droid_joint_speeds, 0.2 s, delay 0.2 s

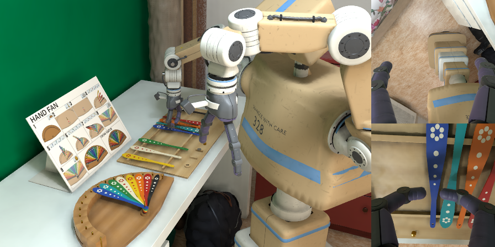R joints 77 111 -105 83 -62 9 -157, 84 -689 767, 0 0 -100, -76 -65 0, 19, tips 0 -18 130, 0 17 130. L joints 164 0 -144 84 -52 77 -107, 373 168 1168, 0 0 -100, 0 -100 0, 126, tips 0 75 146, 0 -74 147. Torso joints 437. Base. Camera 815 900 1678, -39 -80 -46, -90 44 0

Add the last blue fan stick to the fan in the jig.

[0.01, -0.06, -0.22, -0.05, 0.23, 0.04, 0.01, 0.85, 0.000, 0.000, 0.000, 0.000, 0.000, 0.000, 0.00, 0.00, 0.00, 0.00, 0.00, 0.00, 0.00, 0.00, 0.000, 0.000, 0.000, 0.000, 0.000, 0.000, 0.000, 0.000, 0.000, 0.00]
